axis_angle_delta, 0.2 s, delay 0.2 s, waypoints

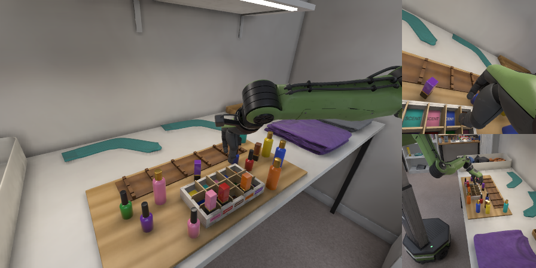R 352 -451 122, 0 -4 -100, 37 -93 4, 18, tips 15 24 124, 15 70 125, 7 43 74, -10 40 66. Base. Camera 343 21 418, 17 -88 -45, -98 -21 3

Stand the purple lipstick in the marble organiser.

position: 3.5 -3.1 -1.1; rotation: 0.11 0.09 -0.99 12.7; thumb: 0.0 0.0 0.0; index: 0.0 0.1 0.0; middle: 0.0 0.0 0.0; ring: 0.0 0.0 0.0
